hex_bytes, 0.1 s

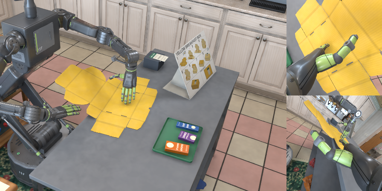R -323 1095 1260, 19 95 26, 66 -32 68, 90, tips 116 43 47, 27 144 97, 4 154 102, -18 147 95, -38 123 85. L 4 1069 1579, 15 80 58, 18 -60 78, 92, tips 116 -43 47, 27 -143 97, 5 -156 98, -18 -145 98, -38 -123 85. Base. Camera 1946, 5 58 81, 100 -8 0

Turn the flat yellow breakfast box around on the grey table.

7D489876A8BE7E185F105800800800800800800800800800800800800800800800800800800800800800331800800800800800800800800800800800800800800800800800800
